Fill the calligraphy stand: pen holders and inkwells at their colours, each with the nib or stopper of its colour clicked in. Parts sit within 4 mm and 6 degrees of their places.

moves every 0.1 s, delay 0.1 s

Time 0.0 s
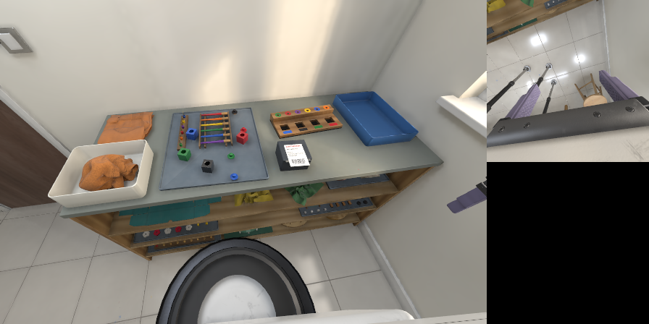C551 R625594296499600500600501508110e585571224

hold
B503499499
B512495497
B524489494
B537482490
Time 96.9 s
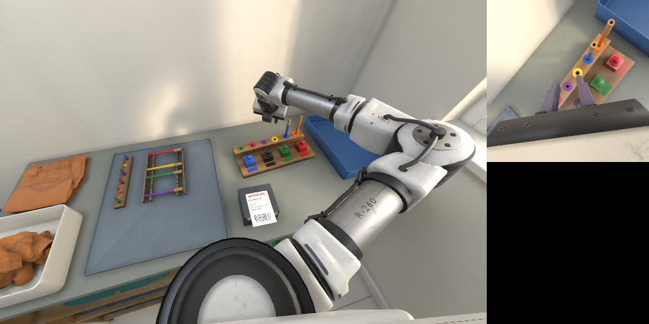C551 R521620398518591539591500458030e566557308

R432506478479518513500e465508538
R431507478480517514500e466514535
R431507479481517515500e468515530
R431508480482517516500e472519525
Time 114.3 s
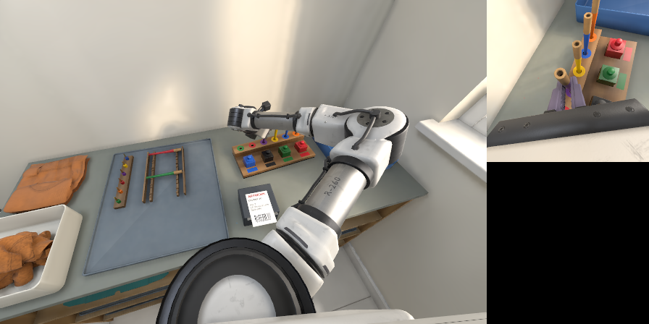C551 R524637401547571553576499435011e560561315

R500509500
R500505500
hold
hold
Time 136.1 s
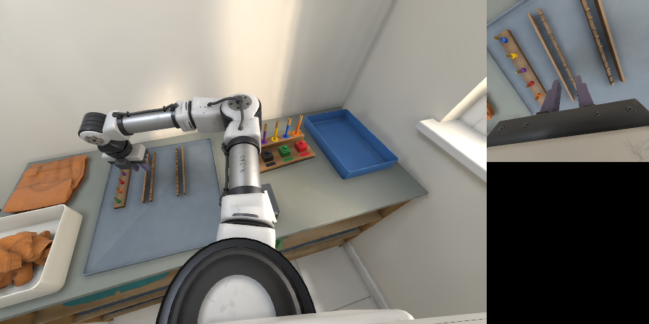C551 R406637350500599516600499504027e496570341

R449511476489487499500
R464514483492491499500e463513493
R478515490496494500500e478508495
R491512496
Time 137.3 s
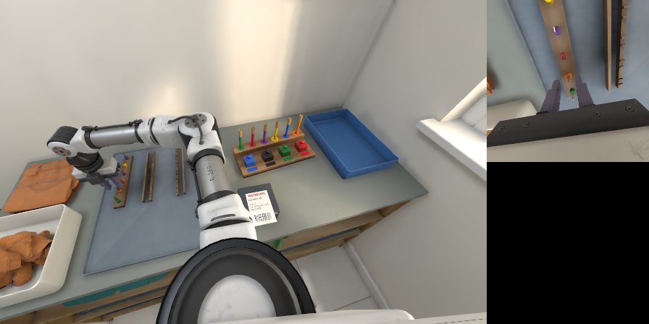C551 R384649340500600500597500523027e474580337

R501521500
R500513500
R500506500
Re499496500
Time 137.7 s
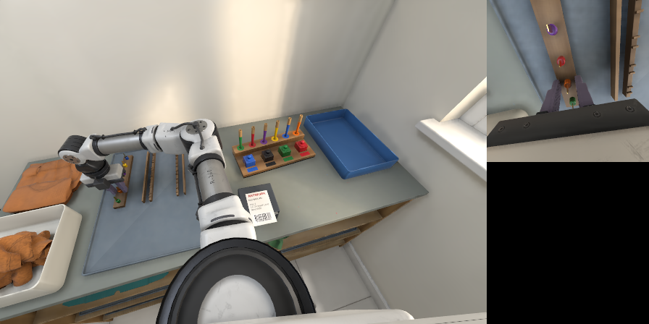C551 R384657340500600500597500522027e474585337

hold
R500499500500500500473
hold
R500500500
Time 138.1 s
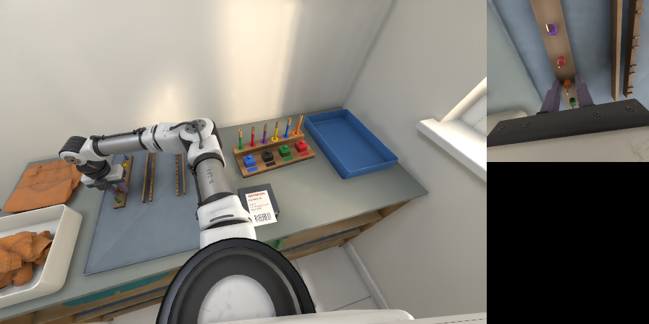C551 R384657340500600500597500522026e473584337

hold
hold
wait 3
R500492500
R501482500
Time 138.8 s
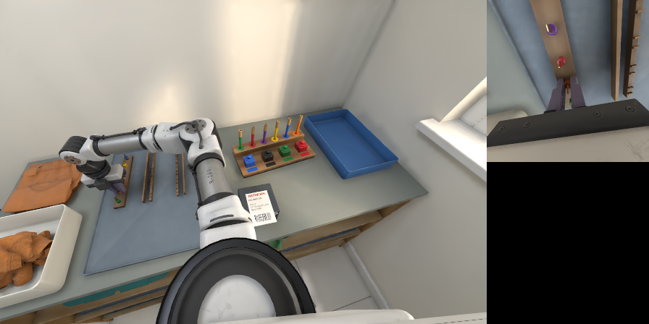C551 R384656340500600500597500522011e473584337

R504467502500501500500
R510458504500502500500
R523452510500505500500
R537454515500509500500e537472507
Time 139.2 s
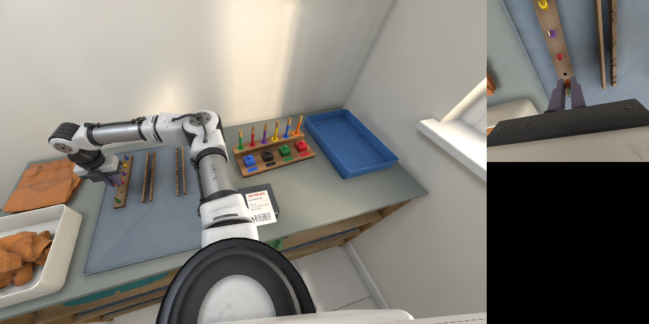C551 R387643341499600500598500521011e476579338

R550463521499512500500
R558473523499514499500
R562481525499514499500e557491502
R563484526500515499500e557490498
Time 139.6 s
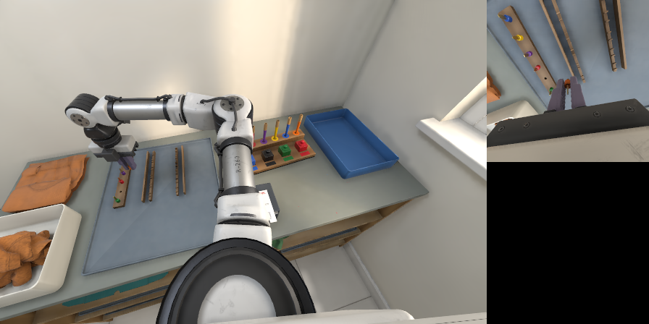C551 R407629349500600500600500504011e494570341

R564486527500515500500e558491494
R564488526500515500500e557493490
R564488527500515500500e554493487
R564490526499515499500e549493485
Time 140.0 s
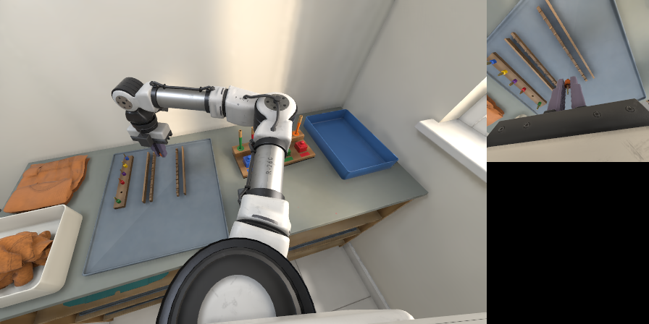C551 R432624360499600500599501484011e517568339

R564491526499515500500e546494483
R564491526500515500500
R564492526500515500500
R564493526500515499500
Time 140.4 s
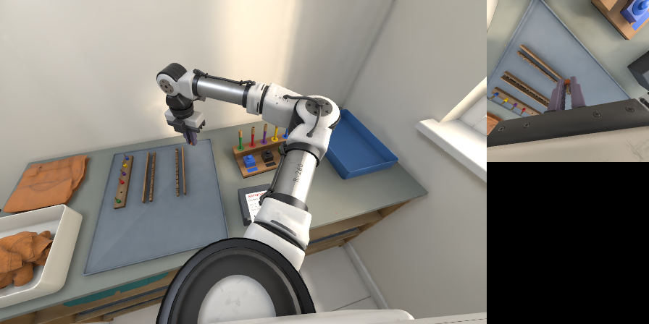C551 R458620370499600500593501463011e537566332

R564494526500515499500e532496480
R564494526500515500500e529495480
R564494526500515500500e526497481
R564495527500515500500e522500483
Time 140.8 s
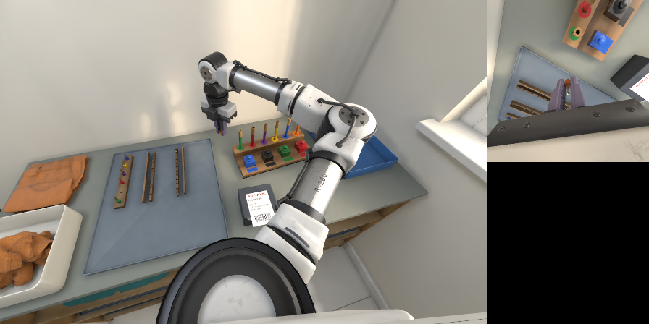C551 R483618381499600500583501445011e551565324

R564496527500515499500e518500485
R564496526500515499500e515498486
R564496526501515500500e512498489
R565496526501515500500e508499493
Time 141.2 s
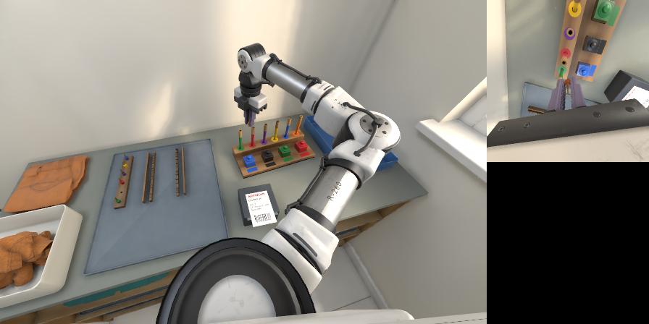C551 R509616391499600499570500429011e558565318

R564497526501515500500e504499497
R564497526500515499500
R564497526500515499500
R564498526500515499500
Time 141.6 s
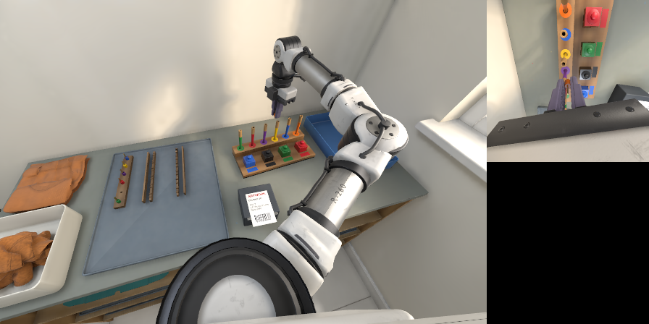C551 R534615402499600500554501416011e561565316

R561500525501514499500e486501512
R554503523501513499500e480500517
R540507517501510499500
R525510511501506499500
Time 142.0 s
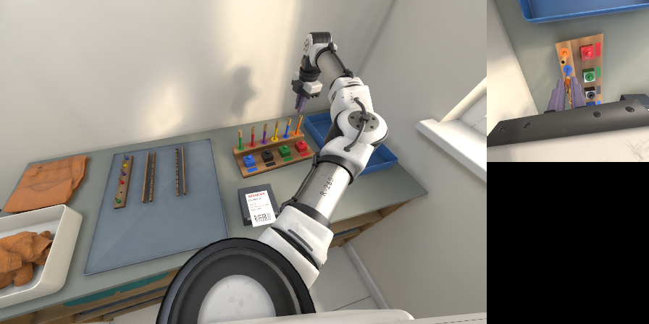C551 R558615411499600500537501407011e555566321

R511511506
R504508503500501499500
R500504501
R499502500
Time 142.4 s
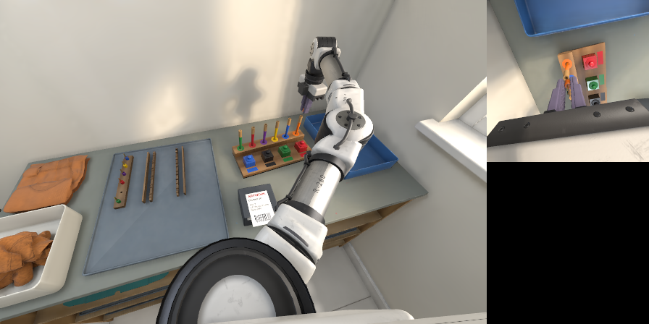C551 R562619414500600501533501406011e551568324

hold
hold
hold
R498500502
R497501503499500500500
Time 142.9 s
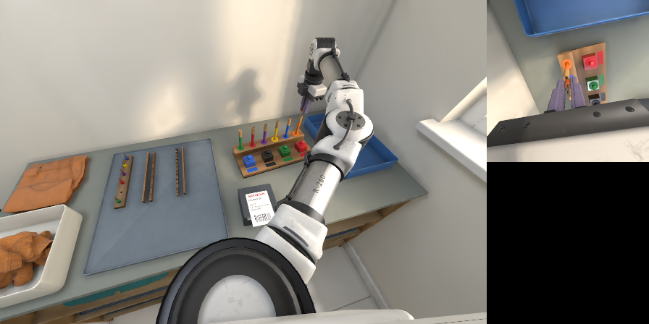C551 R562619414500600501533501406011e551568324

R497503502
R499505501
R500506500
R500507500
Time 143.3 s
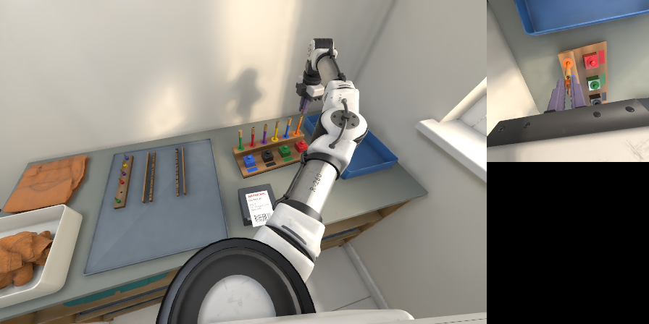C551 R561620414500600500533500406011e549569325

R500508500
R500509500
R500508501
R500508501
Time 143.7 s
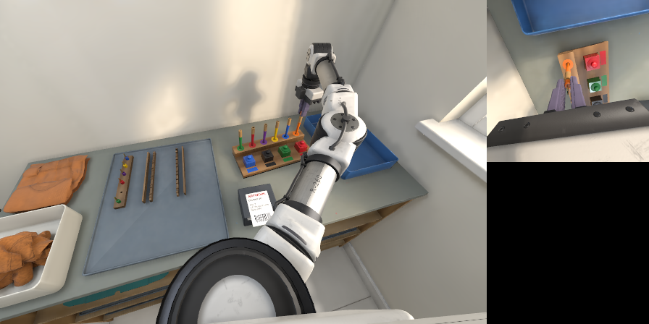C551 R561624414500600500533500406011e550571325

R500507500
R500506500
R500503500
R500499500
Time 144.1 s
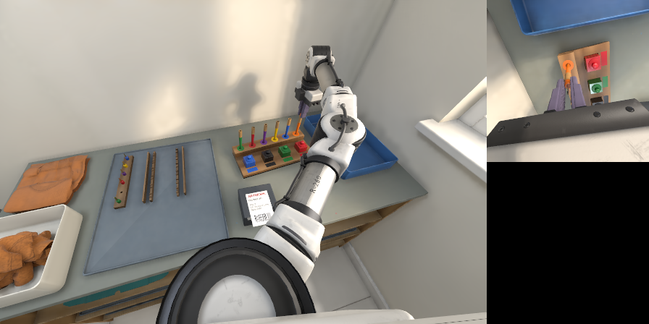C551 R561625415500600500533500406011e550571325

R500496500
R500494500
hold
R500498500
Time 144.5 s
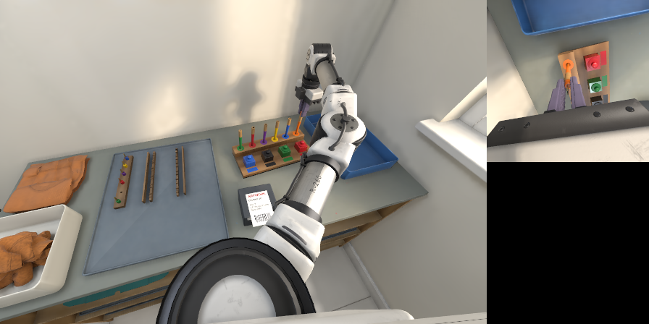C551 R561623414500600500533500406011e550571325

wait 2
R500502500
R500504500
R500505500
R500503500500500500517
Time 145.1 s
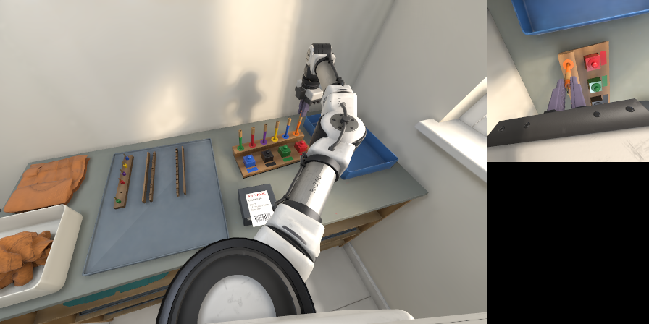C551 R561624414500600500533500406011e550571325

hold
hold
hold
R500499500
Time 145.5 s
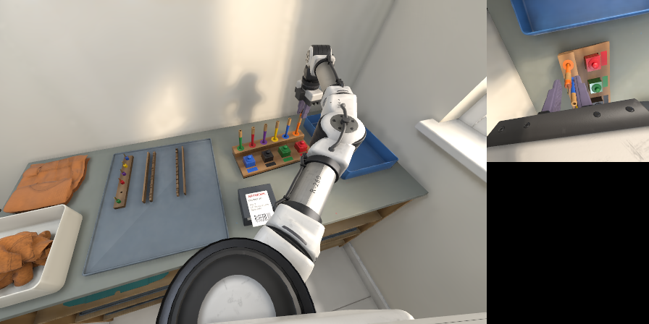C551 R561625414500600500533500406028e550571325

R500491500
R498480499500499500500
R490469495500495500500e505481493
R479465490500490500500
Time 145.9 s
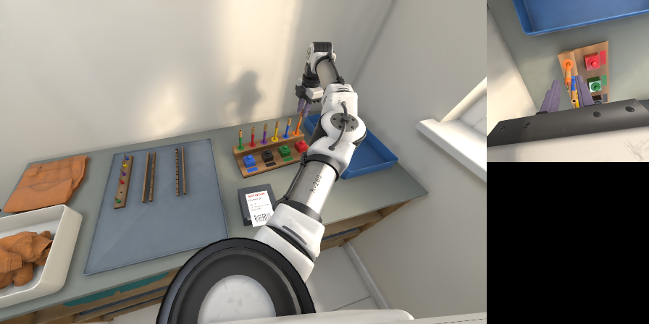C551 R561621414500600500533500406028e549570325

R462477482500481500500
R447494475500474500500
R440507471500470500500e523501481
R439509470499469500500e515500486
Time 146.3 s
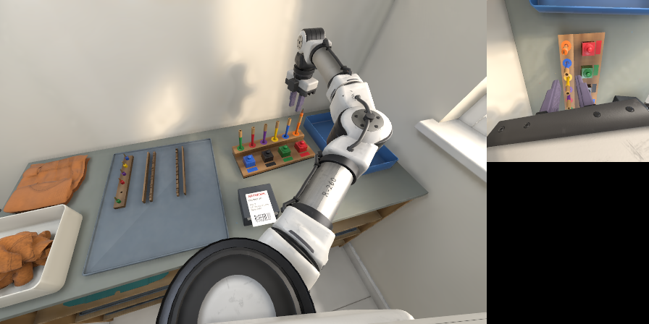C551 R544613406500600500559500419028e559564317

R438510470499469500500e508502493
R437510471499469501500e504505497
R438511471499470501500e501507500
R438510471499470501500e496506505
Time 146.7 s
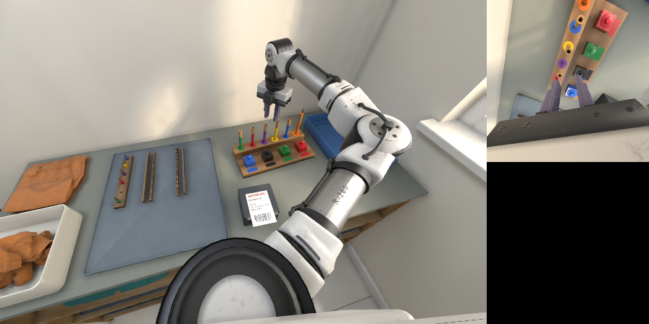C551 R520616394501600500587500450028e562566315

R437510471499469500500e492505508
R437510471500469500500e488505512
R438510471500469500500e485505514
R438509470499470501500e482505516
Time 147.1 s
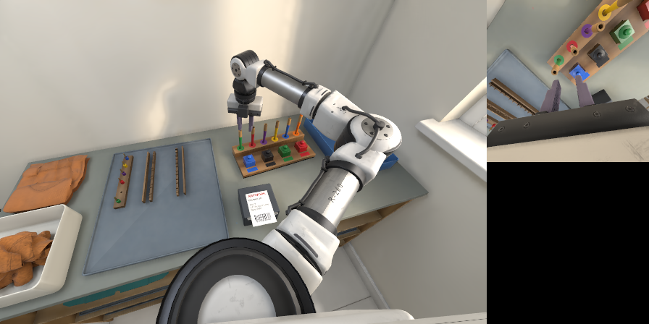C551 R499620384501600500599499485028e559567317

R438509470499470501500e477506519
R439509471499470500500e474506520
R439510471500469500500e470505521
R439510471500470500500e467505521
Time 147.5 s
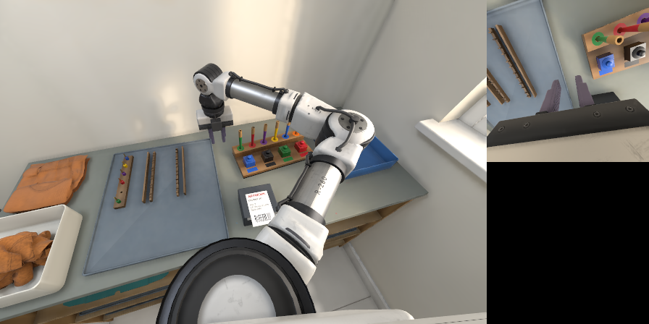C551 R471624371501600500595499532028e547569327

R438510470500470501500e464507521
R439510470500470500500e459507521
R439509470500469500500e454505520
R439509471500469500500e451504518
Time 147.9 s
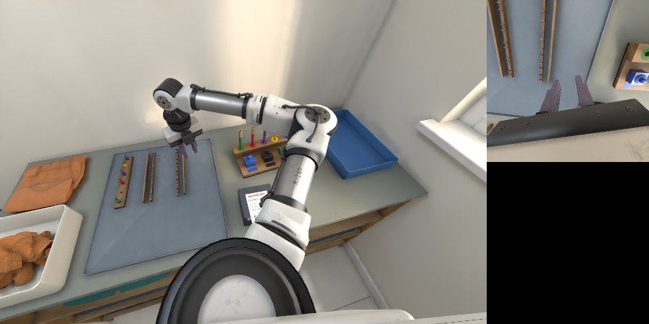C551 R447628359501600500573499569028e531572335

R438509471500470500500e447506516
R439509471500470500500e445505513
R439510470500470500500e444506510
R439509471500470501500e443505505
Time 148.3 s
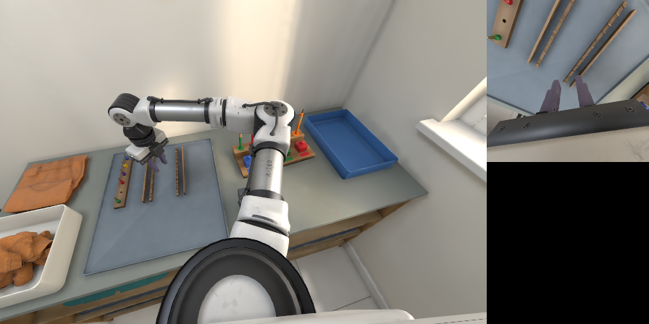C551 R425631348501600500543499590028e515573339

R438510470500470501500e441506502
R440512471500470500500e440509498
R445514474500473500500e445508495
R454520477500477500500
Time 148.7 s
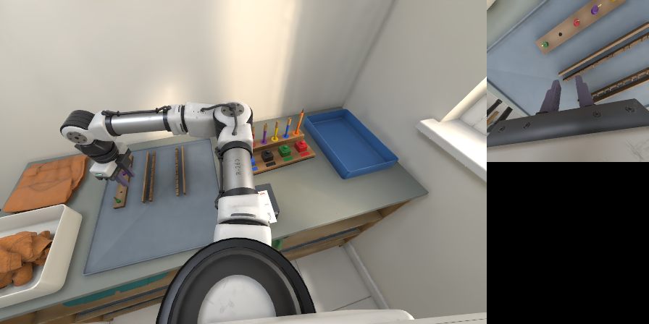C551 R398635335501600500497500600028e485576340

R469522485500484501500
R483520492500491501500
R494515498
R498509499
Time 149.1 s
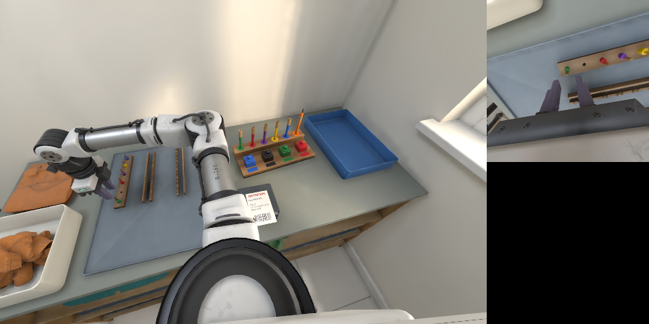C551 R387644329500600500477500597028e476581338

R500505500
hold
hold
hold
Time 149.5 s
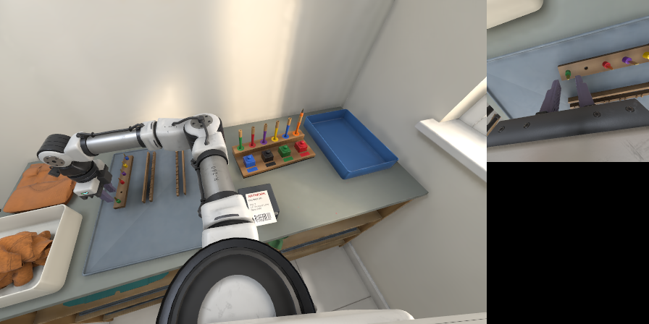C551 R387646329500600500477500597028e476582338

R500508500
R499517501e497506499
R499525500e499508499
R500525500
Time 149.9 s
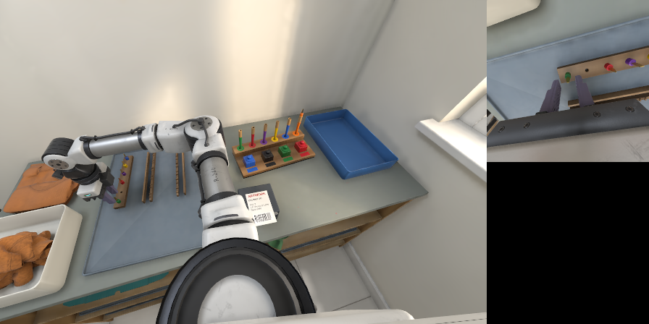C551 R386650330500600500477500597028e476583338

R500520500
R500512501
R500505500
hold
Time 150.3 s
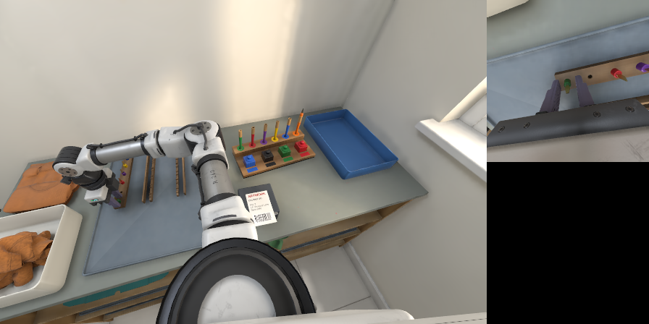C551 R386657330500600500478500597028e476586337

hold
R500500500500500500472
hold
hold
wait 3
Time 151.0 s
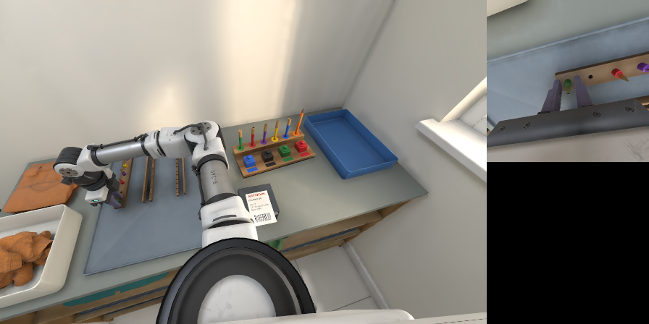C551 R387657330500600500478500597012e476587337

hold
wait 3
R500492500
R501481500
R504467502500501500500
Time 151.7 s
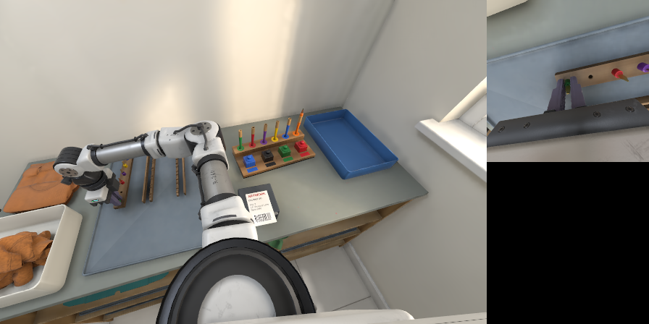C551 R387656329500600500477500597011e476586337

R510458506500504500500e510476504
R523453514500509500500
R538455521500514500500
R551466528500519500500
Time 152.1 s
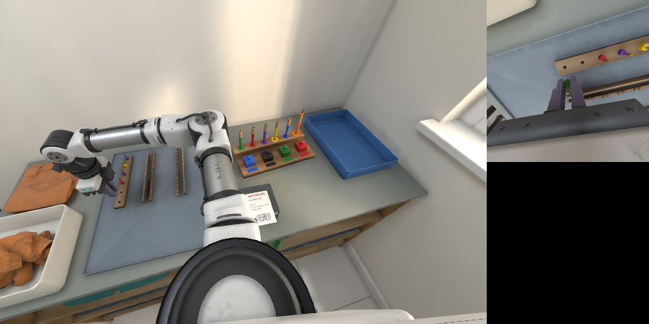C551 R391641332500600500483500599011e481578339

R556477532500521499500e555486503
R559485533499523499500e556488500
R560488534499523499500e555493497
R561488534500523500500e557493493
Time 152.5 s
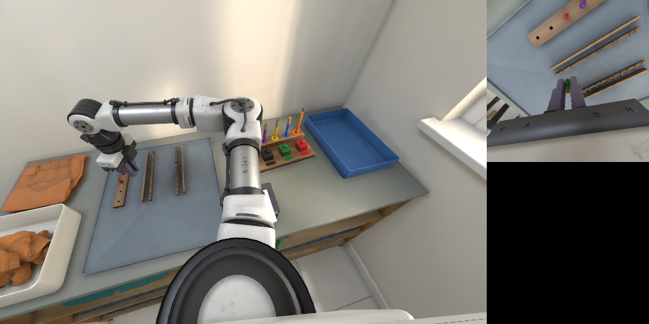C551 R412629344500600500511500599011e502571341

R561490534500523500500e553495490
R561488534500523499500e551494487
R561487534500523499500e545494486
R561489534500523499500e543495484
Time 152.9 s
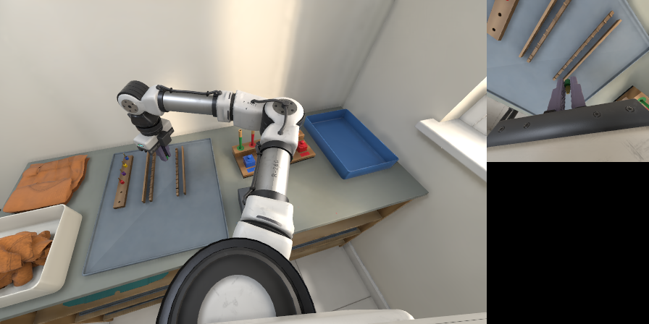C551 R436625358500600500542500591011e524570337

R560488534500523500500e539494483
R560488534500523500500e536493482
R560488533500523499500e531494483
R561488534500523499500e528495483
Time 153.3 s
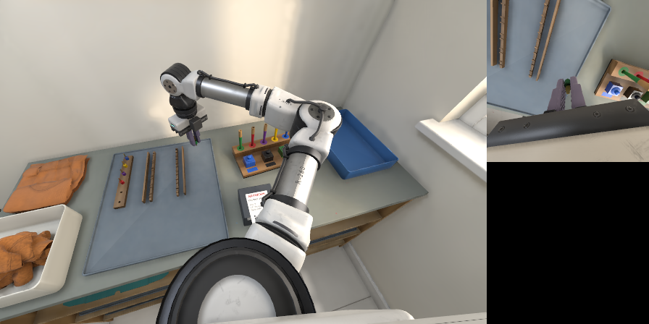C551 R460620371500600500568500573011e540568330

R560489534500523500500e523494485
R558491532500521500500e520496486
R552494529501519499500e515497489
R539501522501515499500e509499493
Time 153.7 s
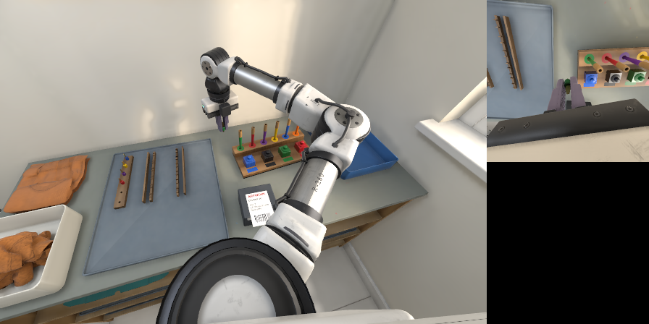C551 R484616385500600499588500548011e550566324

R526506515500510499500
R513509507500505500500
R505507503
R500505500
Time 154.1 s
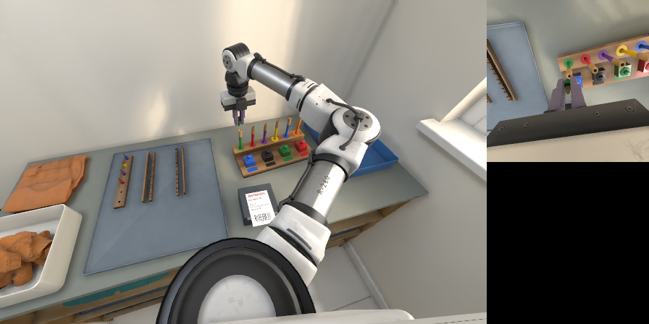C551 R496617391501600499594499534011e553566322

hold
R499501500
hold
hold
R501503498
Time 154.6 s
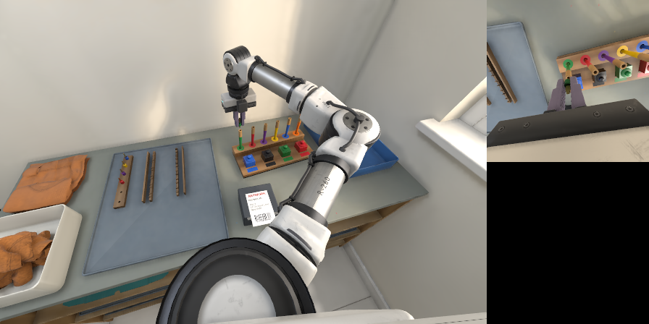C551 R496619391501600500594499534011e553567322

R502505497
R502507498
R501507499
R500508500
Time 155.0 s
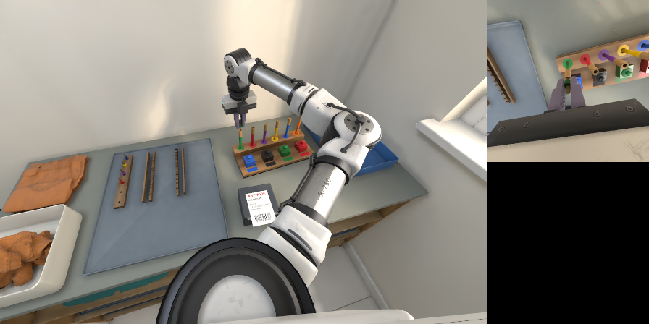C551 R497620391501600500594499534011e554568322

R500509500
R500509500
R500509500
R500507500
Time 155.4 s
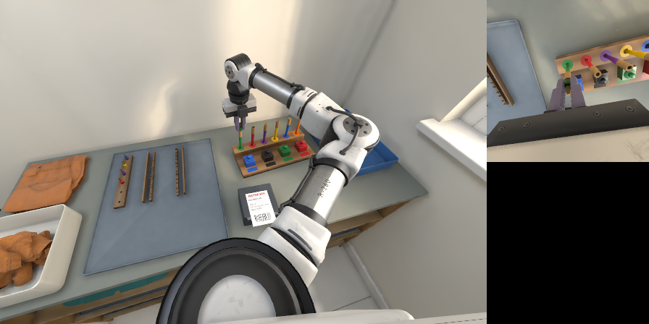C551 R497624391501600500594499534011e554570322

R500506500
R500504500
R501500500
R501497500
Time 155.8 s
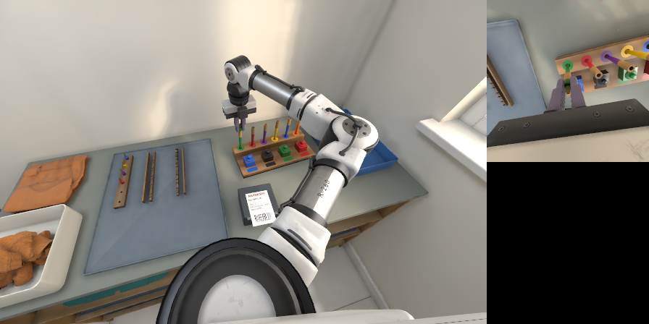C551 R497624391501600500594499534011e554571322

R500495500
R500495500
hold
hold
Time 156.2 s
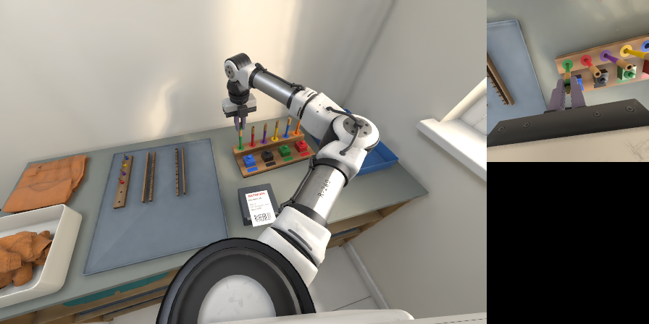C551 R497623391501600500594499534011e554570322

hold
R500502500
R500504500e500498500
R500505500
R500503500500500500517
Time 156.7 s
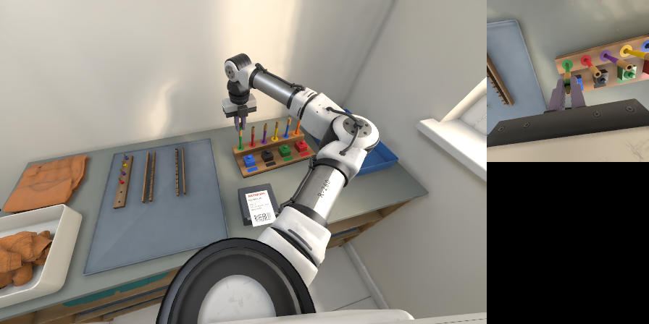C551 R497624391501600500594499534011e554570322

hold
hold
hold
hold
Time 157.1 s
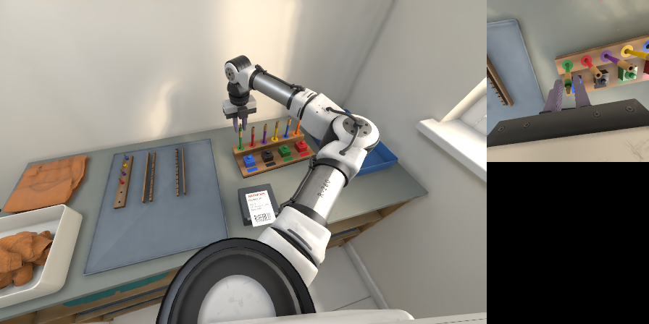C551 R497624391501600500594500534027e554570322

hold
R500498500
R500490500
R498480500
R490469499500497500500
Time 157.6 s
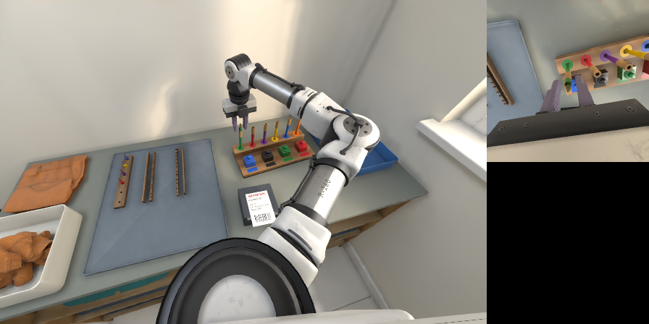C551 R497621391501600500594500534028e554569322

R477464499501492501500
R458472498502486501500e480486512
R442487496503480501500e472490517
R432500495503477501500e467499520
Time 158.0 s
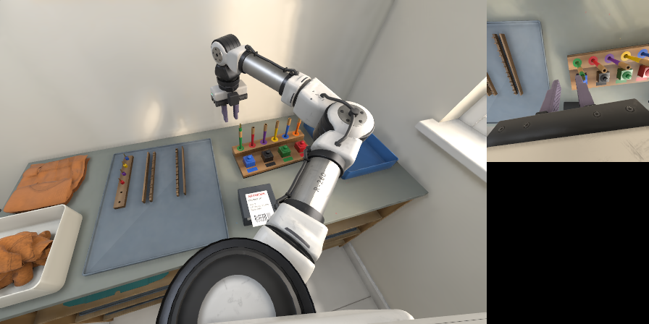C551 R485610390499600502589500546028e550565324

R431505495503477502500e465504520
R431508496502477503500e463506519
R432510495502477503500e459508519
R432513495502477503500e458510517
